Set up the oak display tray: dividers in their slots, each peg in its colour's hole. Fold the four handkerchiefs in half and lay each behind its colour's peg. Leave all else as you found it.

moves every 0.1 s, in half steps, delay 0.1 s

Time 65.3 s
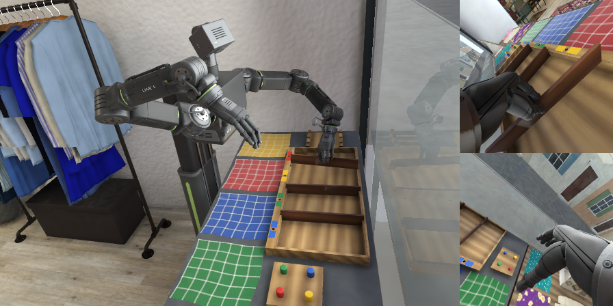C529 R492590429500600500590500457081t513490603i518589604m503590605r489590602l476588586e404568465 L573690549497600500547502588002t511471604i518457606m503457605r489458601l477460591e564628636

L497498500500494500500
L497500500501494498500
L497500500501492498500e503490500
L499498502501492498500
L499498502
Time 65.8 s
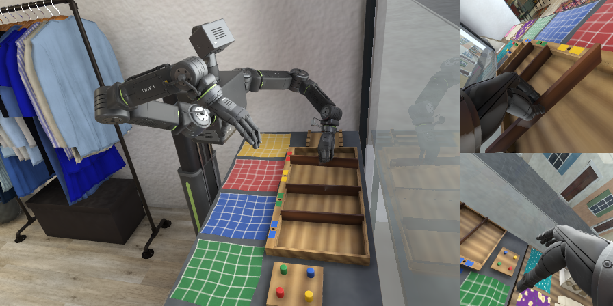C529 R492590429500600500590500457081t513490603i518589604m503590605r489590602l476588586e404568465 L573691549498600500543501590002t511471604i518457606m503457605r489458601l477460591e564627636

L499498502500494500500t504466482i497527484
L499498502500494500500
L499498502501494498500
hold
L497498500501496498500
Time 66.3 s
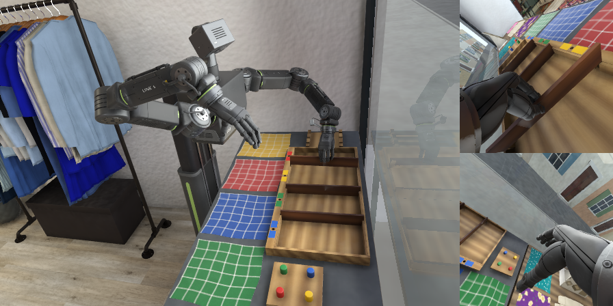C529 R492590429500600500590500457081t513490603i518589604m503590605r489590602l476588586e404568465 L573690549498600501540500592002t512471604i518457606m503457605r489458601l477460591e564626637

L499498502500496500500
hold
hold
hold
L497500500500498497500
hold
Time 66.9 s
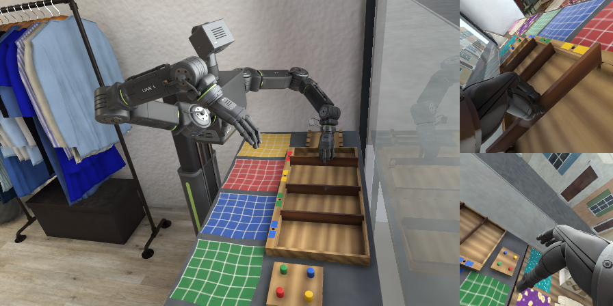C529 R492590429500600500590500457081t513490603i518589604m503590605r489590602l476588586e404568465 L573690549498600501538500593002t512471604i518457606m503457605r489458601l477460591e564626637

L497502500500498497500
L497504500
L497506500
L499508502
L499508502
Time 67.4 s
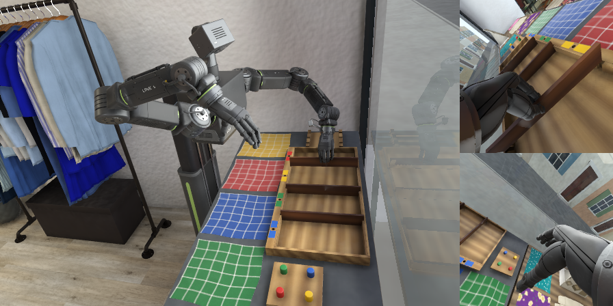C529 R492590429500600500590500457081t513490603i518589604m503590605r489590602l476588586e404568465 L572691549499600500537500593002t512471604i518457606m503457605r489458601l477460591e564626637

L499508502
hold
Lt504466482m501504498r501503499l500502500
hold
hold
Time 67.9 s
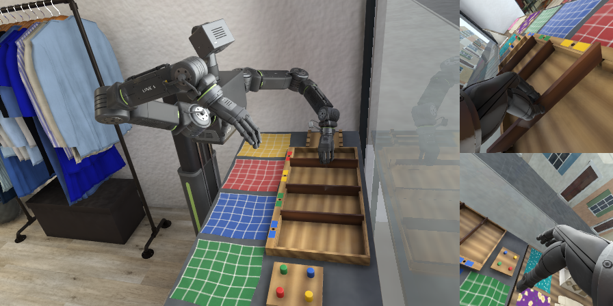C529 R492590429500600500590500457081t513490603i518589604m503590605r489590602l476588586e404568465 L573693549499600501537500593002t512471604i518457606m504457605r490458602l477460592e564627637

L499502502
L499506502
L499512502
L499514502
L499516502
L499518502
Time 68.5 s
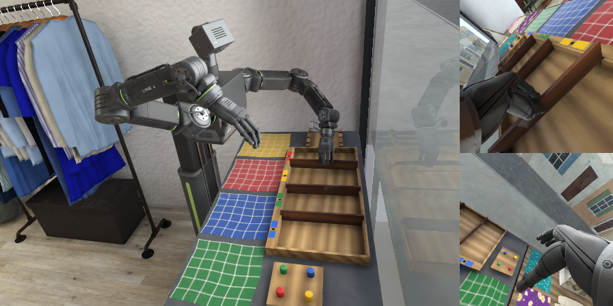C529 R492590429500600500590500457081t513490603i518589604m503590605r489590602l476588586e404568465 L573695549499600501537500593002t512471604i518457606m504457605r490458602l477460592e564628636

L499518502t504466482m500504497l501502499
L497518500
L497516500
L499512502
L499508502
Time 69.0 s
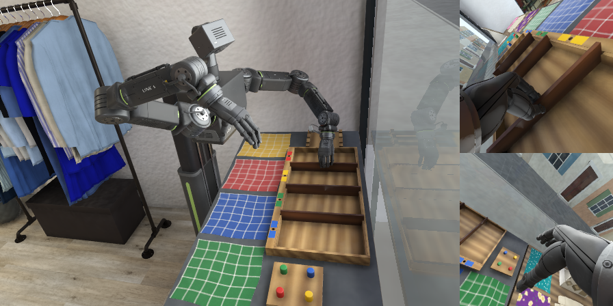C529 R492590429500600500590500457081t513490603i518589604m503590605r489590602l476588586e404568465 L572698549499600500537500593002t512472604i518457606m504457604r490459602l477461592e563630636

Lm500503499r500502499l501502499
hold
hold
L499504502t502481493i498514493m500501499r500501500l500501500
L499500502t500499500i500501500m500500499r501500500l500500501
L499498502t500501500i499499500m500499500r500499500l500499500
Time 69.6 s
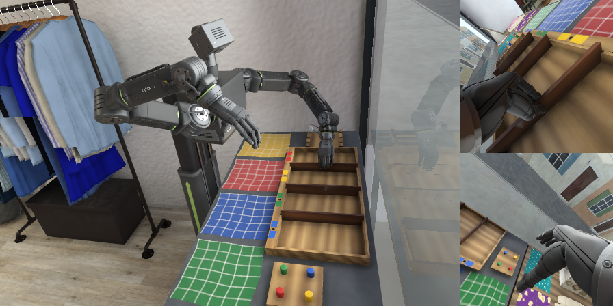C529 R492591429500600500590500457081t513490603i518589604m503590605r489590602l476588586e404568465 L573698549500600500537500593004t513473605i520457606m504457604r490458602l477460592e563630636

Lt499501500i498499500m500498500r500498500l500498500
Lt500501499i500498499m500497500r500497500l500497499
Lt500501499i500494501m500497500r500497500l499496500
Lt500505499i500485499m500491501r500493499l499490500
Lt500510500i500479498m500487501r500489500l499482500
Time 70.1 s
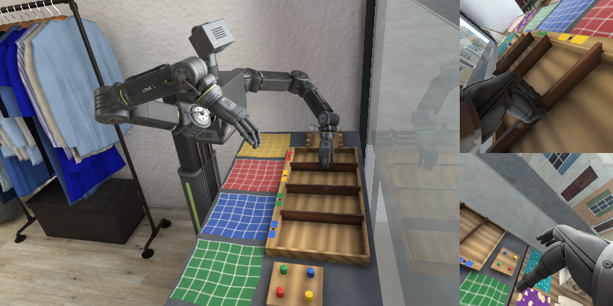C529 R492590429500600500590500457081t513490603i518589604m503590605r489590602l476588586e404568465 L572698549499600500537500593013t512477604i518452607m503452605r490454602l477455592e563630636

Lt500506500i500488498l500485500
Lt500501500m500494500r500490501
Ll501496500
hold
Li500501500
